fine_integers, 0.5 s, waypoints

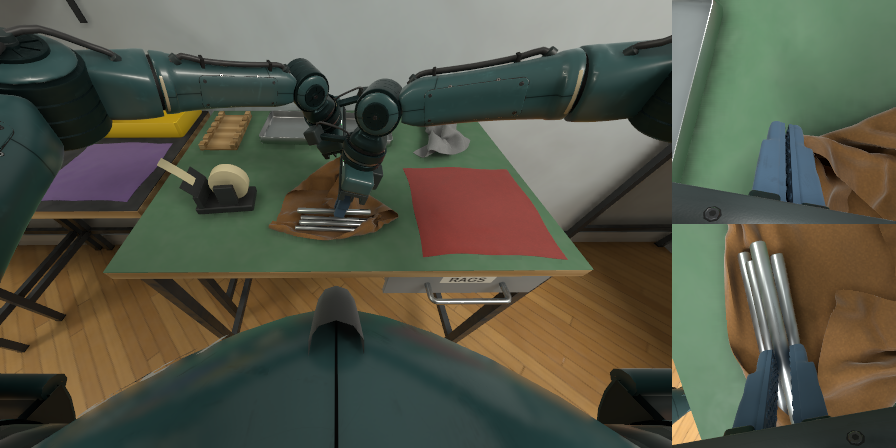R 446 -8 872, 1 26 -97, 100 -4 0, 11. L 609 -27 894, 38 -37 -85, -91 0 -41, 1. Base. Head 0 50. Camera 106 0 1226, 64 0 -77, 0 -100 0
44564,-827,87216,-21254,-20413,-2729,1134,60867,-2728,89408,-20220,22070,-8585,140,0,0,0,9,8719

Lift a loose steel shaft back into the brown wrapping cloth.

44647,-578,86085,-21252,-20408,-2744,13,60867,-2734,89420,-20209,22064,-8597,0,-2,0,0,29,8717
